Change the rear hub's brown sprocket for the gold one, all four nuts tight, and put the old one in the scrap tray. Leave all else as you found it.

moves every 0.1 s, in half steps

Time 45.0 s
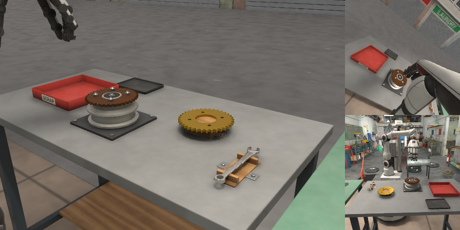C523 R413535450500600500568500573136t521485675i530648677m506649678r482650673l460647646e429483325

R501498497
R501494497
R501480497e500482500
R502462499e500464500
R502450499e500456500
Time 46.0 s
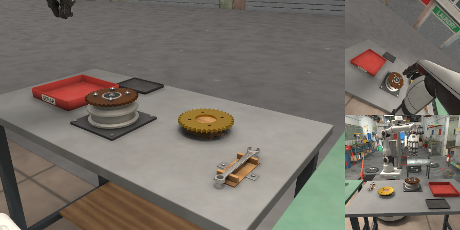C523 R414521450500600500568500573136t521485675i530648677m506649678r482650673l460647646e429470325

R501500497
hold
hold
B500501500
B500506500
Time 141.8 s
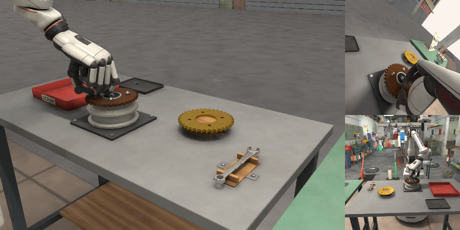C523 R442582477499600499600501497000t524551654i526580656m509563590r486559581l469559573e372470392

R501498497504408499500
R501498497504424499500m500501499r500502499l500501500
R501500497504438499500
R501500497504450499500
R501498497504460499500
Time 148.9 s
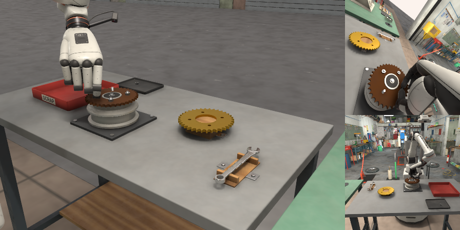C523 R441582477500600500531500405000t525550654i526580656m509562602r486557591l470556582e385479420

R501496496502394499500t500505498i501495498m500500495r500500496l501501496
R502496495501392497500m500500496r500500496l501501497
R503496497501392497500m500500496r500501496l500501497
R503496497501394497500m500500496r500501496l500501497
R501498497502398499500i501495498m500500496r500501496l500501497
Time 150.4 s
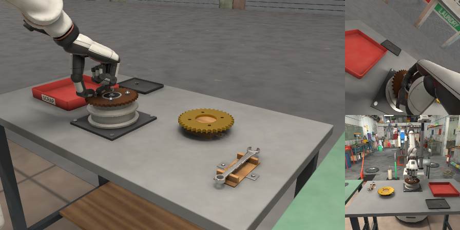C523 R443581477501600500566499575000t524551654i527580656m509564590r486560580l469559573e363470380

R501500497501476502500
R499500498501474502500
R499500498501474502500
R499500498500472500500
R499500498502466499500
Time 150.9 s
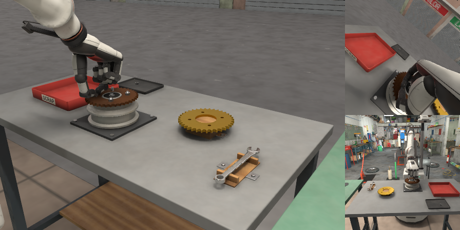C523 R443581477501600500545500589000t525551654i527580656m509564590r486560580l469559573e365470382

R499500498503462501500
R500500500501456502500
R500500500501448502500t501504499m500500499r499501499
R500500500501442504500
R500500500501432504500
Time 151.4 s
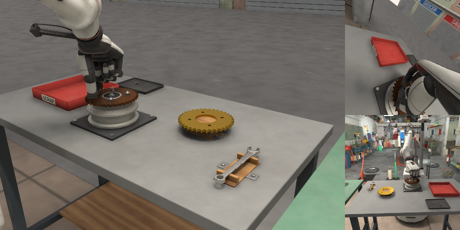C523 R443581478502600500505500600000t525552654i527580656m509564589r485561580l469559572e373470388

R500500500501426502500
R500500500501434502500
R500500500499450504500
R499500498499470504500
hold
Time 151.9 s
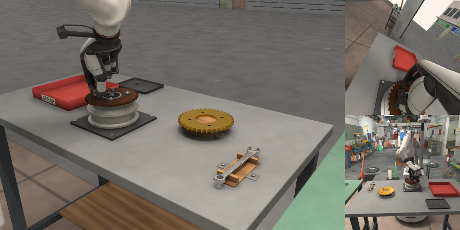C523 R443581478501600501454500589000t525551654i527580656m509564589r485561579l469559572e386472397

R499500498499498503500
hold
hold
Ri500495498
R499498498t500502499i500498499
R499496498502502499500t500499500i500501500
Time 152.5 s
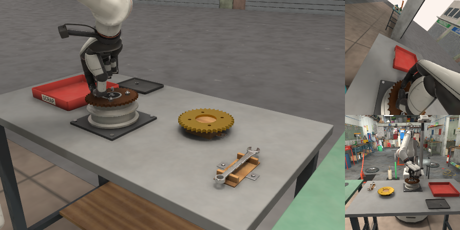C523 R443581478500600500453500588000t525551654i526580656m509564589r485561579l469559572e386473398

Rt500498500
R501498497500502500500t500498500i500502500
R499500498500504500500t500497500i500503500
R499500498500520500500t500495500i499506500m500499502r500499501l500499501
R499498498500538500500t500497500i499506500m500499508r500500505l501497504
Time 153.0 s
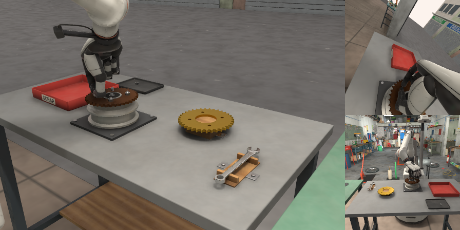C523 R443581478500600500464500593006t525547654i526585656m510563590r485560580l469559573e385472396

R501496496500558500500m500497511r500498505l501497508
R501496496502572499500m499498511r500498509l501499505
R499496496501574497500m499500508r500499506l500500503
R499498496501564497500m499501505r500501505l501500502
R499498496501556497500r500500503l501500502
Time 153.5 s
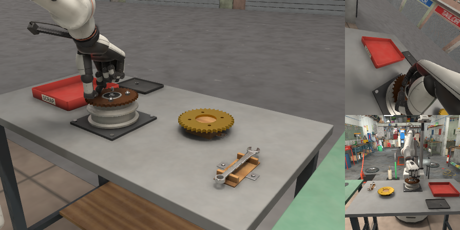C523 R443581477499600500525500597008t524546654i525588656m509562604r486559590l469556580e370470387

R499498498501548496500m500500502r500500503l501500502
R497496499501540496500l500500502
R497496499499536498500r500499502l500500503
R499498498499532498500
R500498500499528498500r500499501l501499502
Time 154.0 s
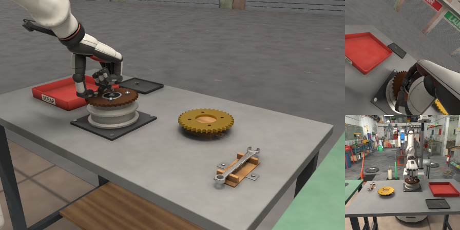C523 R443581477499600501556500583007t525546654i525588656m509561605r486557593l469556584e364470381

R498498501499526498500
R499498498499526498500
R499500498499526498500
R500500500500528500500
R500498500500530500500
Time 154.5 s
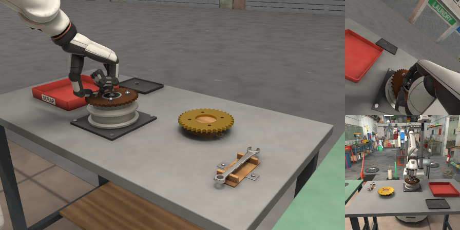C523 R443581477499600501577500564007t525546654i525588656m509561605r486557594l470555585e363470379

R499498498499534498500
R497500499499540498500
R497500499498548501500
R499500498498562501500
R499498498497574499500
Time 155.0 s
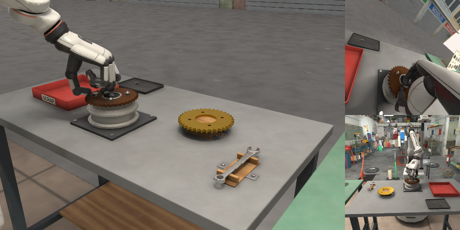C523 R442581477500600502598500520007t525546654i525588656m509561605r486557594l470555585e366470381

R498500501497586499500
R498500501498592501500
R496502499496598501500
R496502499497600503500
R494504502497602503500
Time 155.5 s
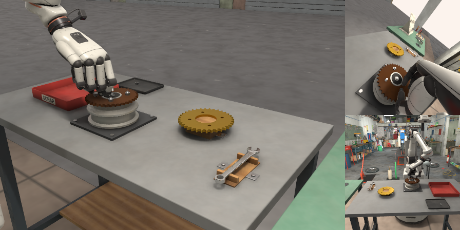C523 R442581477501600503576501435007t525546654i525588656m509561605r486557594l470555585e376472403

R494504502497604503500
R496504501497602503500
R496502501499604504500
R496502501499602504500
R498502501499604504500
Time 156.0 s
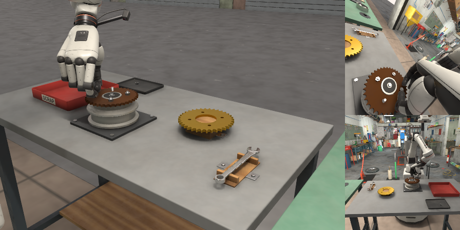C523 R441581477503600501498501400007t525546654i525588656m509561605r486557594l470555585e389482424

R498502501501590504500
R498500501501566504500
R498500501501542504500
R498500501
R497498499503502503500
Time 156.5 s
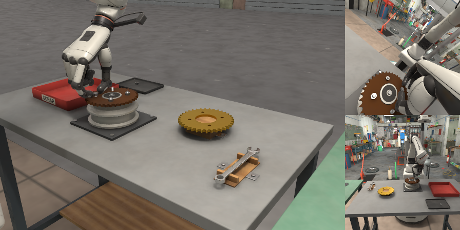C523 R441581478501600499447500415007t525546654i525588656m509561605r486557594l470555585e398486428

hold
hold
R499500498t500504500i500495500
R499502498
R499502498t500504500i500495500
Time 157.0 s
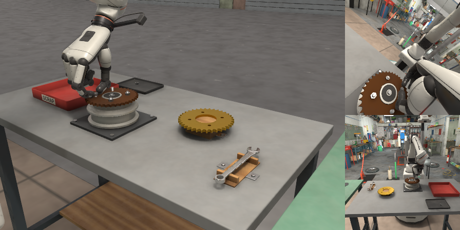C523 R441582478501600500447501415002t525549654i525585657m509561605r486557594l470555585e398486427

R499500498500498500500t500503500i501495500
Ri501495500
Rt500498500i501495500
R499498496500486500500t500499500i500499499
R499500496500464500500t500502499i500497498m500500498r500500498l500501498
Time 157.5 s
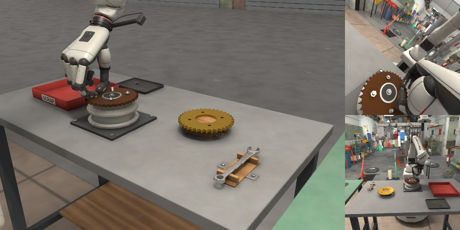C523 R441582478500600500455500411001t525549654i526581657m509561605r486557594l470555585e397486428

R499500496502436499500t500505498i500495497m500500495r500500496l501500496
R501498496500410500500r500500496l501501496
R501496496499396498500t500505498i501494497m500500495r500500496l501501496
R501498496499392498500t501506498i501495498m500500496r500500496l501501496
R501498496499388498500m500500496r500501496
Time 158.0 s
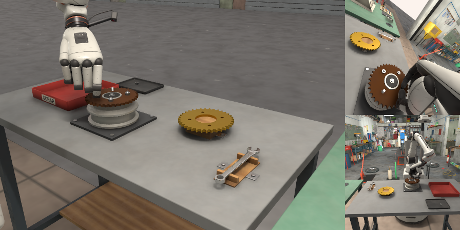C523 R441582477500600501542501409000t524551654i526580656m509562598r486557587l470557578e385478420

R502498495499388498500m500500496r500501496l500501497
R502498495501390497500m500500496r500501496l500501497
R503498497501394497500m500500496r500501496l500501497
R503498497502394499500m500500496r500501496l500501497
R501498497502402499500
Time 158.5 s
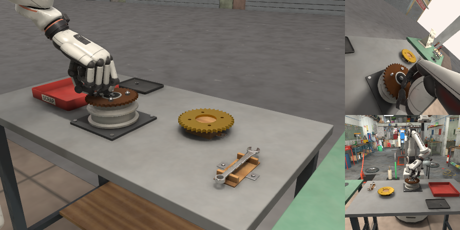C523 R442582477499600500598501479000t524551654i526580656m509562592r486558582l469558574e372470394

R501498497504410499500m500501497r499502498l500501498
R501498497504424499500
R501498497504434499500m500502499r499502499
R501500497502446499500
R501500497502454499500
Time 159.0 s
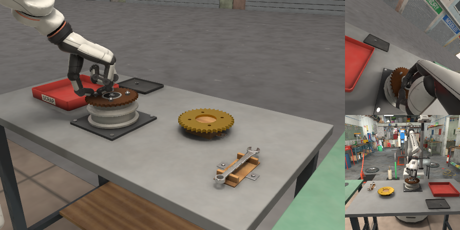C523 R442581477500600499586501552000t524552654i526580657m509564589r486560580l469559572e365470380

R501500497504460499500
R501500497504468499500
R501500497503472501500
R502500499501474502500
R502500499502476499500
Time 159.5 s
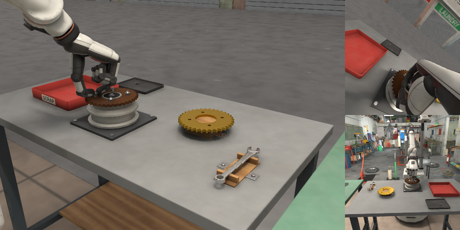C523 R443581477500600500566500575000t525551654i526580657m509564589r486560580l469559572e364470380

R501500497502476499500
R501500497501474502500
R502500499501472502500
R500500500503470501500
R500500500503466501500
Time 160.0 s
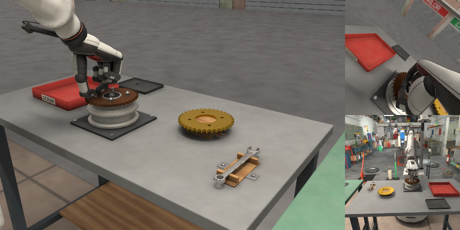C523 R443581477501600500544499590000t525552654i526580657m509564589r486560580l469559572e365470382

R500500500501462502500
R500500500501456502500
R500500500501448502500
R500500500501440502500
R500500500501430504500
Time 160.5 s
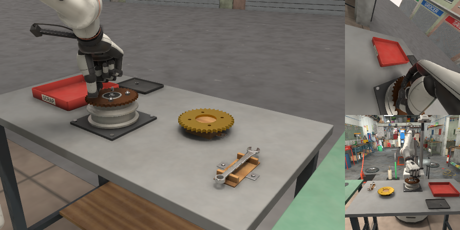C523 R443581478502600500503500600000t524552654i526580657m509564589r486560580l469559572e373470389

R500500500501426504500
R500500500501436504500
R500500500499452503500
R500500500499474503500
hold
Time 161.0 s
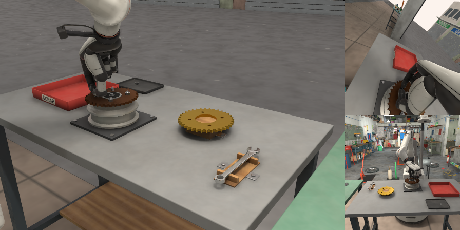C523 R443581478501600501453500588000t525552654i526580656m509564589r486560580l469559572e386472397

hold
Rt500503498i500496498
R499498498t500501500i500499500
R499496498500502500500t500499500i500501500
Rt500498500i500502500
R499498498500502500500t500497500i500502500
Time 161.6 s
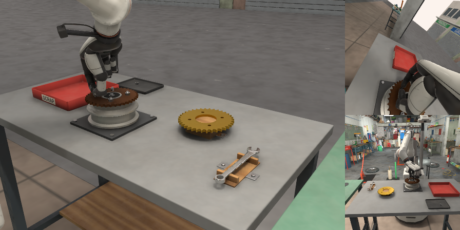C523 R443581478501600501454500589000t525551654i526581657m509564589r486560580l469559572e386472397

R499500498500506500500t500497500i500503500
R501498497501520502500t500496500i499506500m500499503r500499502l500499502
R501498497501538502500m500499508l501498505
R501498496500560500500m500499508r500498509l501496506
R499498496501576497500m500500509r500499506l501498507
